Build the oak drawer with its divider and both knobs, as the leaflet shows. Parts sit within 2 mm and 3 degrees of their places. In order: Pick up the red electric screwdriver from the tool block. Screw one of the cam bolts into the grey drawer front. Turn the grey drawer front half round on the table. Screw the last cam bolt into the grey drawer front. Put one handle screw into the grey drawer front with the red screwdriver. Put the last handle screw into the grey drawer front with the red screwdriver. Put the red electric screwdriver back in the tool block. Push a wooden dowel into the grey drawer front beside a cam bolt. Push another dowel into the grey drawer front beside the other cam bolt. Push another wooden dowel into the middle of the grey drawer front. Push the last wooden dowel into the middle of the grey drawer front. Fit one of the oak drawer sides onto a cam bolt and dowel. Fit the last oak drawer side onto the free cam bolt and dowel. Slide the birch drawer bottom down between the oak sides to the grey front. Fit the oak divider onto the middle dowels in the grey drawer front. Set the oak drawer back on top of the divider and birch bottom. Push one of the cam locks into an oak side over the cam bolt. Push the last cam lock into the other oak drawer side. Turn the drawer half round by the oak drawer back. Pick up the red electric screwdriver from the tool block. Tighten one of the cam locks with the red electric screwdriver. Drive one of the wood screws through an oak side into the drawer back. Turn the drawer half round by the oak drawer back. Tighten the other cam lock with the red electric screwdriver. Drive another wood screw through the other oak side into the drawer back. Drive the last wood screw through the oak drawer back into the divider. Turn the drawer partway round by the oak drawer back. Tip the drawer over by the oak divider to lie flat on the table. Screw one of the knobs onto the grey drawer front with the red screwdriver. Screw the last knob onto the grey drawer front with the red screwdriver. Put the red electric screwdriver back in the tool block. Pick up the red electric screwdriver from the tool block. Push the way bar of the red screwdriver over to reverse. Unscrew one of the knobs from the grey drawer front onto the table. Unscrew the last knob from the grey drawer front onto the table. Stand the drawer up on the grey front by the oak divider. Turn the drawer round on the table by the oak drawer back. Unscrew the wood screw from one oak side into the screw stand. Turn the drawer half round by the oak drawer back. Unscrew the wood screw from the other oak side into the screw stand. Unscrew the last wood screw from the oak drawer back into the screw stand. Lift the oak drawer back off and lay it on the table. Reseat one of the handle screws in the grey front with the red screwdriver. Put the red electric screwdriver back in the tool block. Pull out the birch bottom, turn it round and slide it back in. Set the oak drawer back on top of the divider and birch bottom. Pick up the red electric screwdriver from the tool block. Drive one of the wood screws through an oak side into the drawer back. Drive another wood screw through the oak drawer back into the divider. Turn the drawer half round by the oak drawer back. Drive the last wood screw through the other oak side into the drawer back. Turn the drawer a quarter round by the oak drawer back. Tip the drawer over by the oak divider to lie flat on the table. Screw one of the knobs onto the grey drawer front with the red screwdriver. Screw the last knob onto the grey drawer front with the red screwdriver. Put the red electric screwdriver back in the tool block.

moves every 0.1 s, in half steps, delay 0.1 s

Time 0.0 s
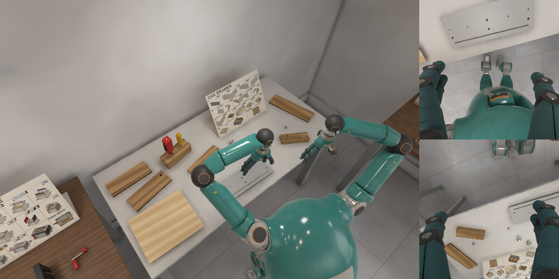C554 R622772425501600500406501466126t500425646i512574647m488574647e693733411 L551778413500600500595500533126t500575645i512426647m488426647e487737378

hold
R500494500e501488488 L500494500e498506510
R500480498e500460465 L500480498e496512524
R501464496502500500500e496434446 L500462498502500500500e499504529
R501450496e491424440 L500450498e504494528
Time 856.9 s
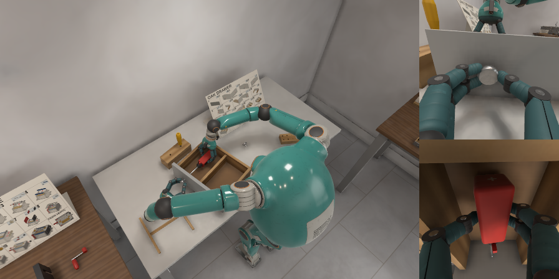C554 R487835466480595476578501438034t500479642i512530648m488530648e570777499 L453835423562504578578500438020t500519645i512482645m488483645e447767357

hold
hold
hold
hold
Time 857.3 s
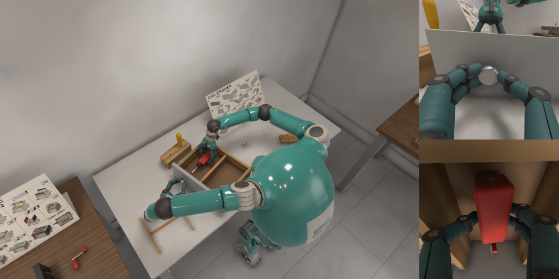C554 R487835466480595476578501438034t500479642i512530648m488530648e570777499 L453835423562504578578500438020t500519645i512482645m488483645e447767357

hold
hold
hold
hold
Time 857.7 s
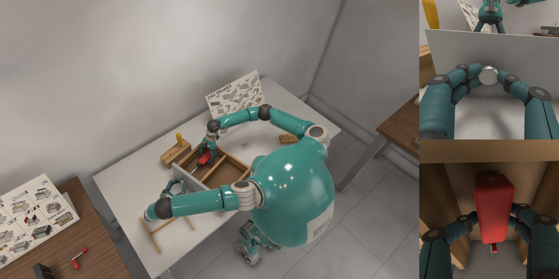C554 R487835466480595476578501438034t500479642i512530648m488530648e570777499 L453835423562504578578500438020t500519645i512482645m488483645e447767357

hold
hold
R494498490
hold
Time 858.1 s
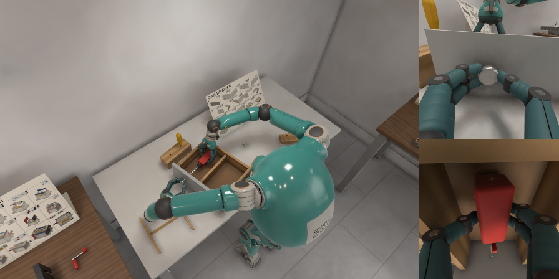C554 R487835466480595476578501438034t500479642i512530648m488530648e570777499 L453835423562504578578500438020t500519645i512482645m488483645e447767357

hold
R494496488
hold
hold
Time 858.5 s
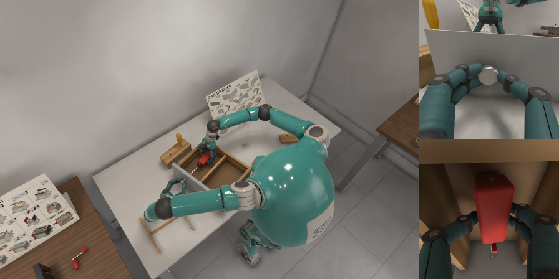C554 R487835465480595476578501438034t500479642i512530648m488530648e570777499 L453835423562504578578500438020t500519645i512482645m488483645e447767357

hold
hold
hold
R491496486
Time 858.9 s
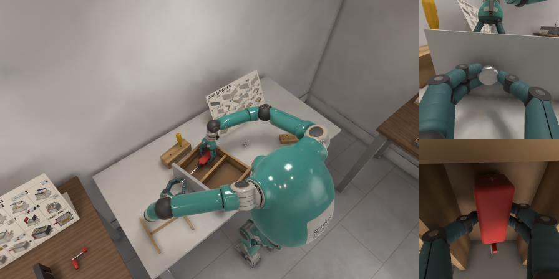C554 R487835465480595476578501438034t500479642i512530648m488530648e570777499 L453835423562504578578500438020t500519645i512482645m488483645e447767357

R490496483
R490496483
R491496486
R490496483
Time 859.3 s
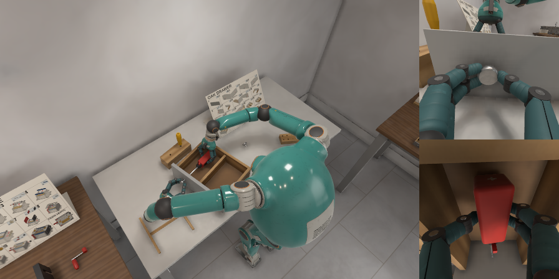C554 R486835465480595476578501438034t500479642i512530648m488530648e569777498 L453835422562504578578500438020t500519645i512482645m488483645e447767357

hold
R490494483t500537480i500459482m500459482
R490494483
hold
